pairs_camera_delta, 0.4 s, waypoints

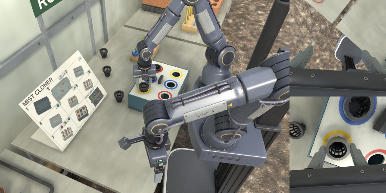R -5 -60 1287, -2 69 72, 99 -7 10, 53. L 24 206 775, -3 69 72, -22 -71 67, 110. Base. Camera 1025, 3 -69 -72

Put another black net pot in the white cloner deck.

R: position x=+0 y=+11 z=+12 rotation rx=+0.1 ry=-0.3 rz=+0.3 grip=+13 | L: position x=+0 y=+0 z=+0 | base forward=+0 left=+0 turn_left=+0.0
